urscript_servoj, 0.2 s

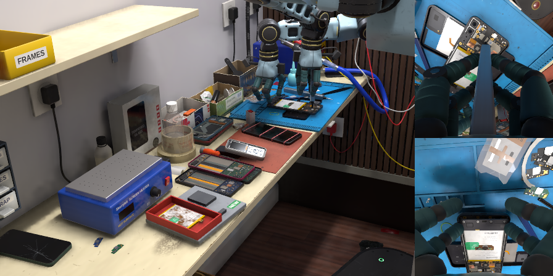R joints 47 -2 -54 57 35 -91 121, 511 -1 24, 0 0 -100, 24 -97 0, 44, tips 19 -30 114, 19 30 114, -19 33 116, -19 -33 116. L joints 93 7 -118 99 -97 65 -127, 381 -19 77, 8 4 -100, -75 66 -3, 7, tips 19 13 131, 19 -10 131, -19 -5 130, -19 5 130. Torso joints 690. Base. Camera -528 1255 645, 66 -62 -42, -70 -71 -5
servoj([0.8180, -0.0405, -0.9347, 1.0000, 0.6051, -1.5825, 2.1059]) # right
rq_move(155) # right
set_thumb([0.019, -0.030, 0.114]) # right
set_index([0.019, 0.030, 0.114]) # right
set_middle([-0.019, 0.033, 0.116]) # right
set_ring([-0.019, -0.033, 0.116]) # right
servoj([1.6159, 0.1154, -2.0520, 1.7308, -1.6871, 1.1366, -2.2181]) # left
rq_move(240) # left
set_thumb([0.019, 0.013, 0.131]) # left
set_index([0.019, -0.010, 0.131]) # left
set_middle([-0.019, -0.005, 0.130]) # left
set_ring([-0.019, 0.005, 0.130]) # left
set_torso([0.690])
set_base([0.000, 0.000, 0.0000])

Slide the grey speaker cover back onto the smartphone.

servoj([0.8167, -0.0405, -0.9349, 0.9957, 0.6042, -1.5776, 2.1036]) # right
rq_move(154) # right
set_index([0.019, 0.031, 0.115]) # right
set_middle([-0.019, 0.019, 0.103]) # right
set_ring([-0.019, -0.019, 0.103]) # right
servoj([1.6089, 0.1068, -2.0617, 1.7230, -1.6961, 1.1354, -2.2124]) # left
rq_move(255) # left
set_thumb([0.018, -0.002, 0.125]) # left
set_index([0.020, 0.015, 0.117]) # left
set_middle([-0.019, 0.015, 0.117]) # left
set_ring([-0.019, -0.015, 0.117]) # left
